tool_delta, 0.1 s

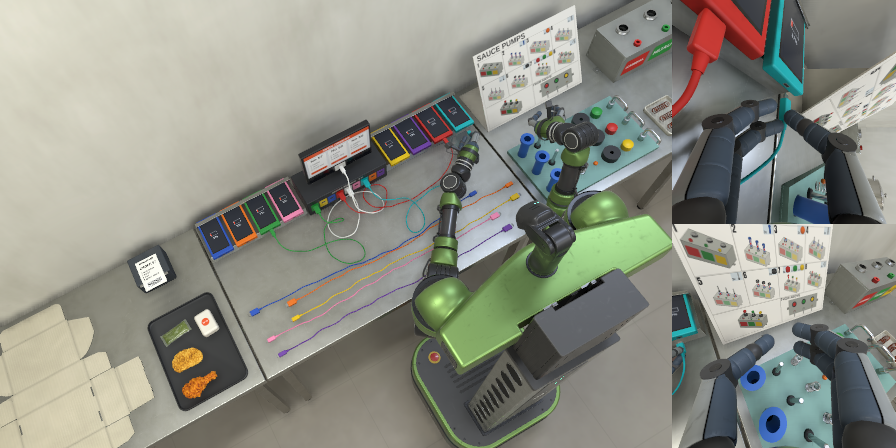R 522 1609 1137, 13 52 84, 96 -27 3, 20, tips 0 -19 145, 12 17 146, -12 18 146. L 307 1791 1180, 20 42 88, 50 -82 27, 3, tips 0 9 145, 12 -16 146, -12 -7 143. Base. Camera 2608, -9 90 43, 100 10 0

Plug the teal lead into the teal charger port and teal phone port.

R500500500500500500499t500499500i500499500m500500500 L505500505500500500497t500490496i500500500m500526482 B500500500
